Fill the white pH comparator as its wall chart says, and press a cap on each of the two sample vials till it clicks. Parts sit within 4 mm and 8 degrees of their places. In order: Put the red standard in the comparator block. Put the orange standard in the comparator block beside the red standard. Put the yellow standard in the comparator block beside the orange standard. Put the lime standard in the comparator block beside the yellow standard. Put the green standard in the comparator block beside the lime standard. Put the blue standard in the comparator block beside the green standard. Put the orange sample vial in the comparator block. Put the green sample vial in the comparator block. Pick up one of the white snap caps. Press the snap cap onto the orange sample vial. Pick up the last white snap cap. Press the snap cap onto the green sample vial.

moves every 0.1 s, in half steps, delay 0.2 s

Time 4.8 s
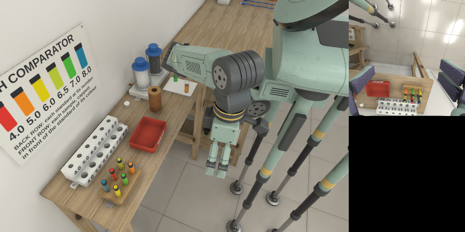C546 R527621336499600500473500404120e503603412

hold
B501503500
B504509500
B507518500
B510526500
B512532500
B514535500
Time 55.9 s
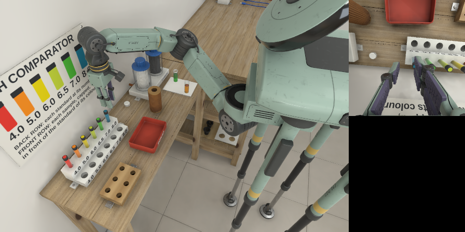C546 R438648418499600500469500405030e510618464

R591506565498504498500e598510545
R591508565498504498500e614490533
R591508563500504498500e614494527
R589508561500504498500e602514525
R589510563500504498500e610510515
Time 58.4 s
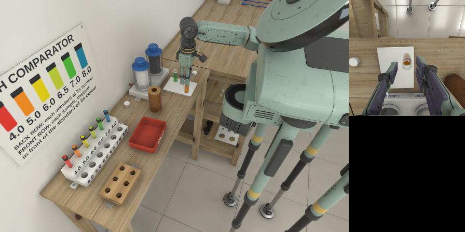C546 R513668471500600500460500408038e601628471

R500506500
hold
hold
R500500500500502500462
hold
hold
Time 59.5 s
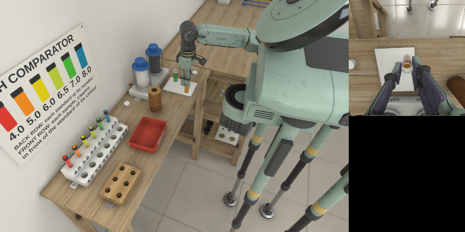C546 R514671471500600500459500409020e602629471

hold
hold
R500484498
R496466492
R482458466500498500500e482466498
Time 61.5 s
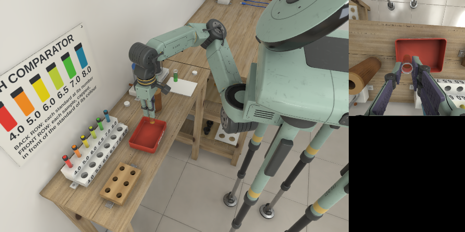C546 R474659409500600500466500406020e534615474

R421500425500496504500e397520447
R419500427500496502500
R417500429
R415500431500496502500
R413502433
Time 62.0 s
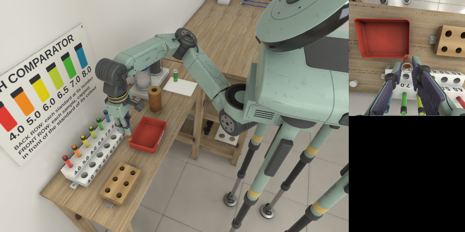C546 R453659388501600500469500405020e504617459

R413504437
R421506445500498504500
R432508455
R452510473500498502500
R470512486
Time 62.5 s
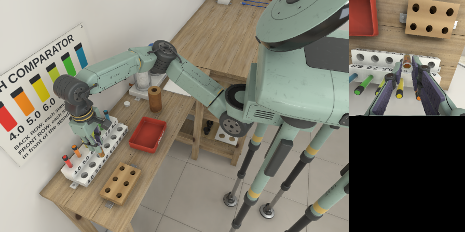C546 R430660370501600500471501404020e486618437

R486512496
R496510500
R500506502
hold
hold
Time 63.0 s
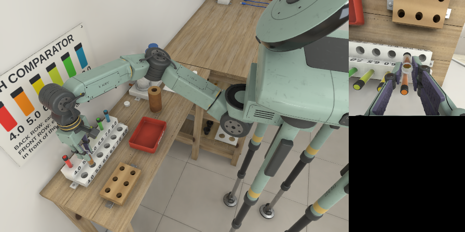C546 R423662365500600500472500404020e482620431

hold
R500506498
R502514498
R502522498
R500526500
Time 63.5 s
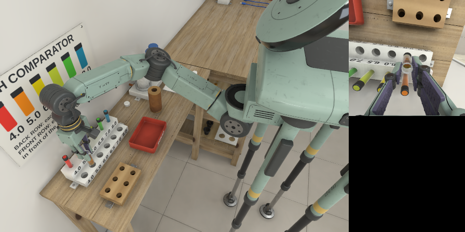C546 R423663365500600500472500404020e482620431

R500524500
R500516500
R500508500
hold
hold
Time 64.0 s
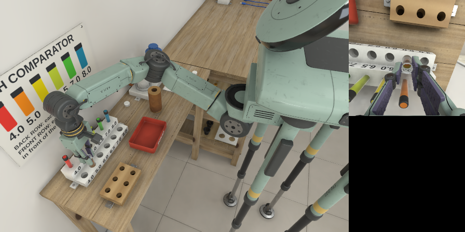C546 R423669365500600500472500404020e481623432

R500504500500500500516
hold
hold
hold
hold
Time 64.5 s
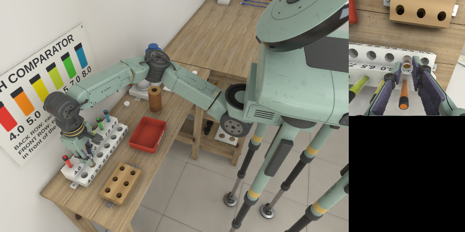C546 R423669365500600500472500404025e481623433

hold
hold
hold
R500484500
R502464504
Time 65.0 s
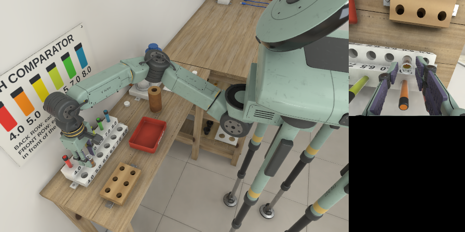C546 R423669365500600500472500404036e481623433

R510440516
R520426534
R533434558498502500500
R545452574498506500500
R551468587500508500500
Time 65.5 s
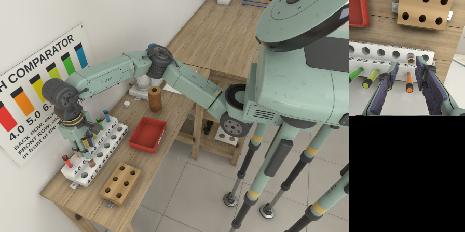C546 R425658369500600500472500404036e484618434

R553484589502506498500e563488573
R555494591500506498500e567494573
R555500593500506498503
R555502593500508498500
R555502591500508498500
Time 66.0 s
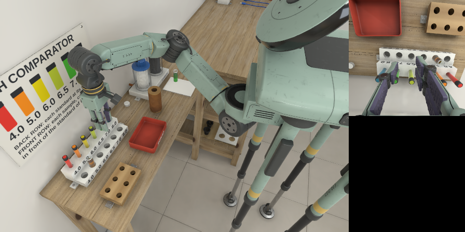C546 R439650392499600499467499406036e501614454

R557502593500508498500
R555502593500506498500
R553502591500506498500
R555502593502506498500e582514539
R557502595502508498500
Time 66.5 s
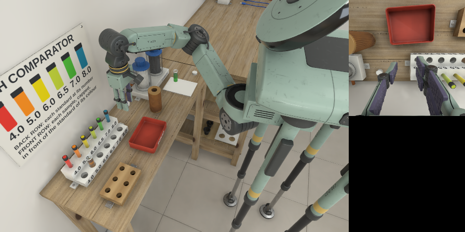C546 R454650417499600499461499408039e521618471

R555502591500508498500e590504525
R555502593500506498500e598492517
R555502593500506498500e590500513
R555502591500508500500e586500507
R555502593500508500500e588494499
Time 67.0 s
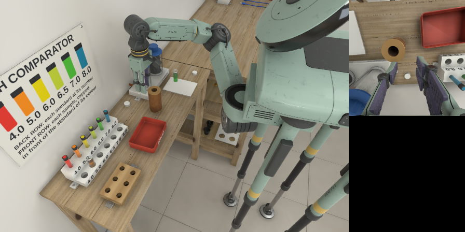C546 R469650442500600499455499411039e546620479

R555500591502506498500e576500497
R555502593502506498500e566514501
R553504591500508500500e566504493
R553508591500508500500e566492485
R553516589502506500500e556502489
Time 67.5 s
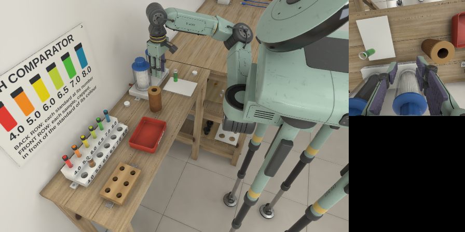C546 R484651467500600499449499414039e568622480

R551528585502506500500
R541540566
R529546548
R514540524e516514500
R506532510e512500496
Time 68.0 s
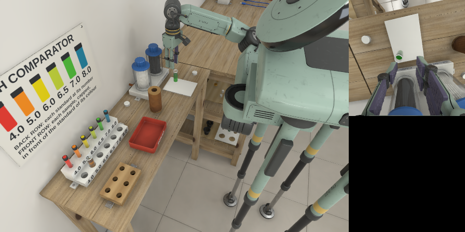C546 R498657490499600499444499417039e583626478

Re506494496
R500504500
hold
hold
R500510498
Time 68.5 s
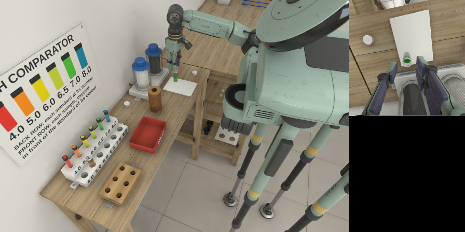C546 R500663493500600500444499417039e586627478

R500520498
R500526500
R500528500
R500522500
R500516500
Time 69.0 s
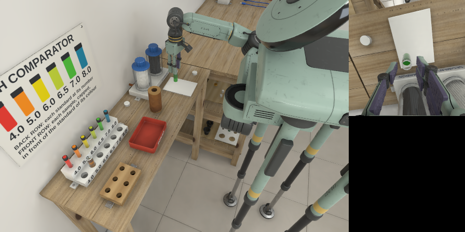C546 R500667493500600500444500417039e586629478

R500508500
hold
hold
R500500500500500500461
hold
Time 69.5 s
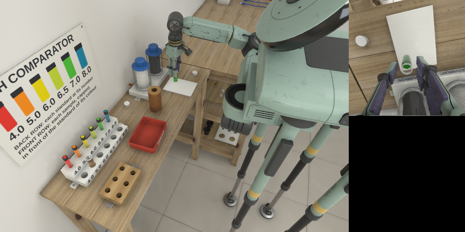C546 R500671493500600500444499417039e587631479

hold
hold
hold
hold
hold
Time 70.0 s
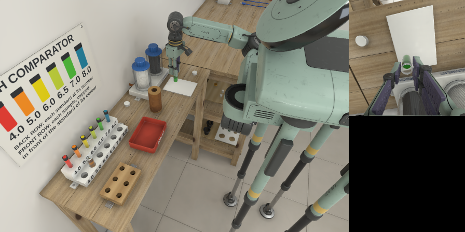C546 R500671493500600500444499417021e587631479

hold
hold
hold
R500482498
R500466490
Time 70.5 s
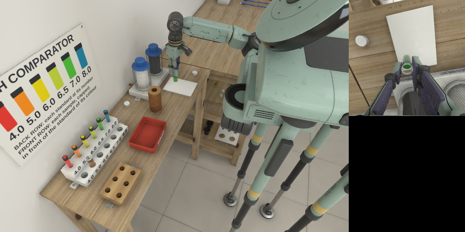C546 R500671493500600500444499417020e587631479

R506456462
R511458430500498498500
R511468406500494498500
R507482394498492500500e512476486
R501492390498492500500
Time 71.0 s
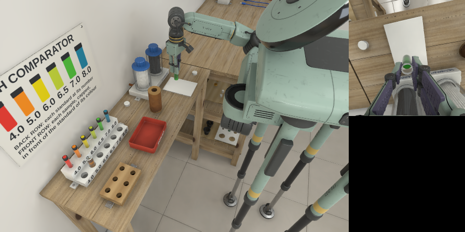C546 R501663485500600500445500417020e588627477

R495496386498492500500
R487498388498492500500
R481500392498492500500e460470500
R471500390498490500500e436480511
R461500396498492500500e414492519
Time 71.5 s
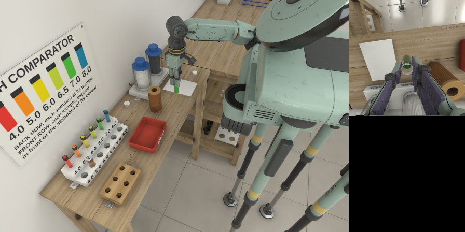C546 R501660455500600501451501413020e586621475

R449500399496492500500e390500521
R443500407498492500500e382498513
R433500409498490500500e376488499
R425500419498492500500e372496491
R415500425498492502500e370498481
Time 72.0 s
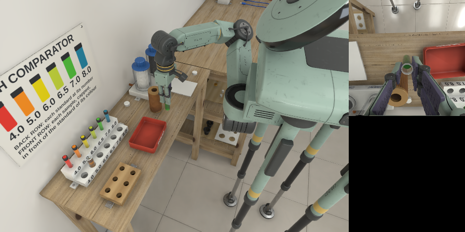C546 R489660427500600500458500409020e561617478

R411500433500492502500e374508475
R405500439500492502500e376518469
R403500447500492502500
R398502455500492502500
R396502461500492504500
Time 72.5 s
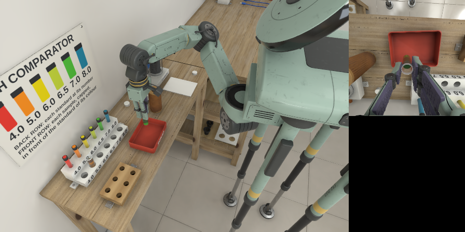C546 R466660408501600500466500406020e526617472

R406506471500492504500
R420508479500494502500
R444510487
R466512494
R484512500
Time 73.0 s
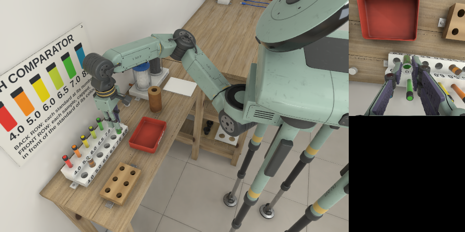C546 R442661398501600500472500404020e504618459

R494510500
hold
R500502502
hold
hold
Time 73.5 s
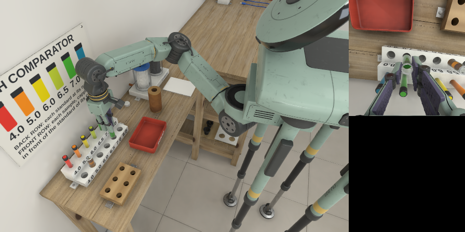C546 R437663397500600500472500404020e501619457

R502506500
R502512500
R502520500
R500526500
R500524500
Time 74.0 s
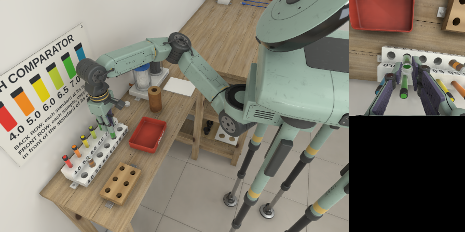C546 R437664397500600500472500404020e501620458

R500516500
hold
R500502500
hold
hold
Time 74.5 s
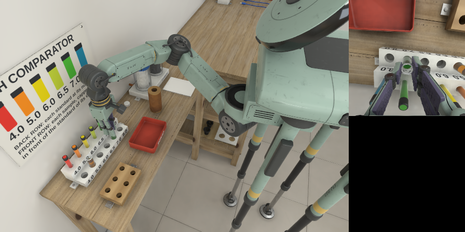C546 R437669397500600500472500404020e501622459

R500502500500500500515
hold
hold
hold
hold
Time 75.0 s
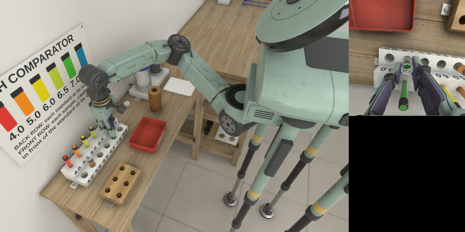C546 R437670397500600500472500404024e501622459

hold
hold
hold
R500484500
R500468502
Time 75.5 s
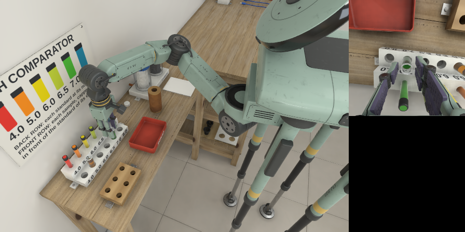C546 R437670397500600500472500404035e501622459

R506458510
R512460526
R521476554500504502500
R527500580500506504507e561500549
R527518594500508504500
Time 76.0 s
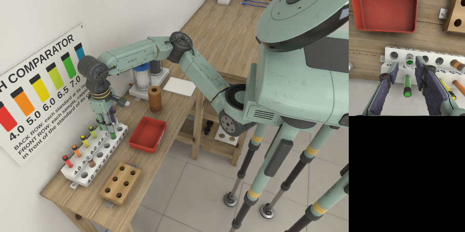C546 R438662400500600500472500404035e504619459

R521526596502508502500
R515532596502508502500
R507534596502508504500
R499536598502510504500
R493538596502510504500
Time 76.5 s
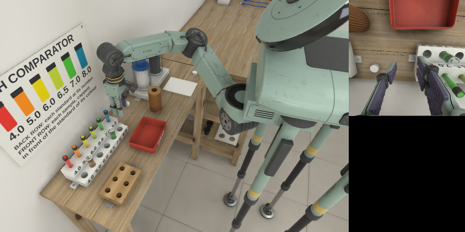C546 R445666424496600501466500406042e520623473

R491534580502506502500
R489530566502504502500
R490524544
R494520526
R498510510
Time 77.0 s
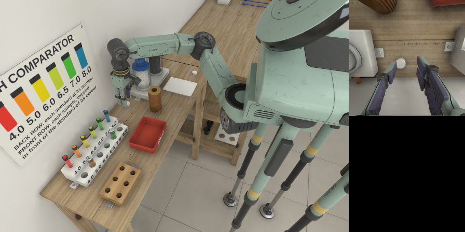C546 R443675447494600502459499409042e530630479

hold
hold
hold
R500514500
R498528500
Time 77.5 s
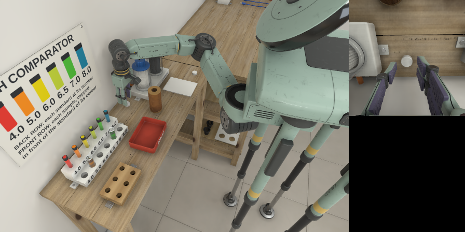C546 R442678451493600502459499409042e530632480

R498530500
R500522500
R502512500
hold
hold
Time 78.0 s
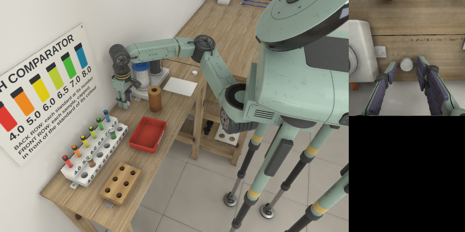C546 R442683451493600502459500409042e530635480

R500500500500500500460
R500500500500500500460
R500500500500500500460
R500500500500500500462
hold
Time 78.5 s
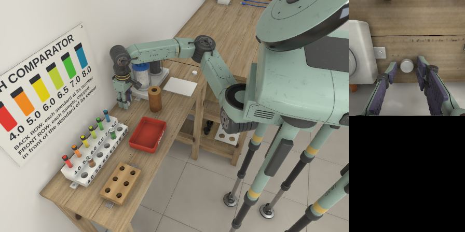C546 R442684451493600502459500409038e530635480

hold
hold
hold
hold
hold
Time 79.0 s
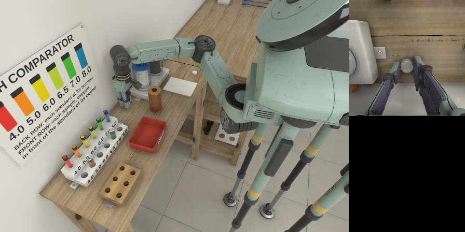C546 R442684451493600502459500409026e530635480

R500484498
R500464492
R504446466
R511438438
R511444416
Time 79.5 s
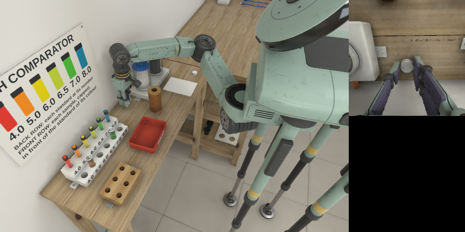C546 R442680450493600502459499409026e530633480

R509458402500500498500
R505468394
R499472390
R491476394e448466457
R485478392
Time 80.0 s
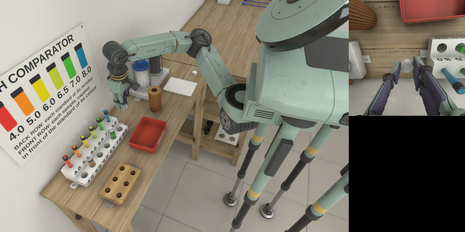C546 R445667427494600503459500409026e523624474

R479478394
R473478394
R467480396e421506437
R461480400e421512431
R453484401
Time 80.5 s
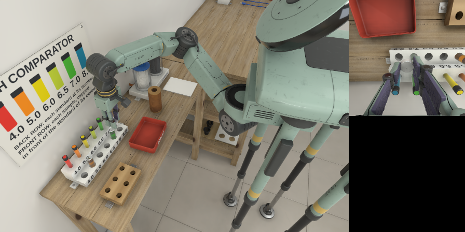C546 R440661398494600503459500409026e506616459

R451484405
R451490417
R457498434
R468506456
R480514476
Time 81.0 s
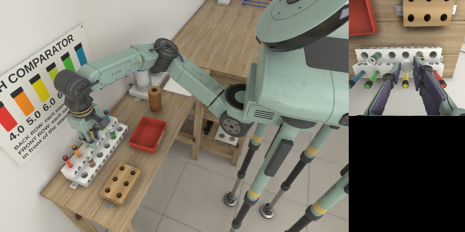C546 R428656372495600503459500409026e487616438

R490516492
R498516500
R500512500
R500508500
hold
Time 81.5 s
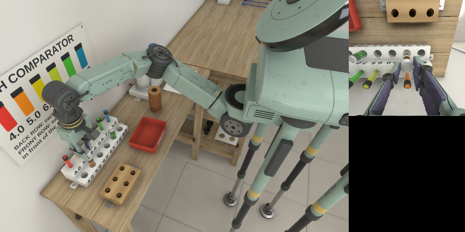C546 R423659365494600502459500409026e483618432

R500502502
hold
hold
R500510500
R502518500
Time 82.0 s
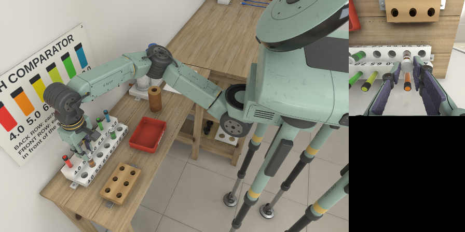C546 R423660365494600502459500409026e483618432

R502520500
R500516500
R500514500
R500512500
hold
